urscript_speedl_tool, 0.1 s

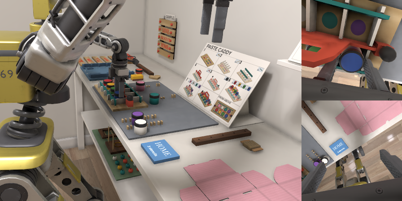R 146 80 648, 0 100 0, 4 0 -100, 110. L -119 422 1138, 0 100 0, 42 0 -91, 51. Base. Camera 487, 2 37 93, 100 -6 0

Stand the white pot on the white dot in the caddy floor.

speedl(in_tool([0.000, 0.000, 0.000, 0.00, 0.00, 0.00]), a=5) # right
rq_move(0) # right
speedl(in_tool([-0.003, 0.091, -0.097, 0.00, 0.00, -0.09]), a=5) # left
rq_move(130) # left
set_base([0.000, 0.000, 0.00])
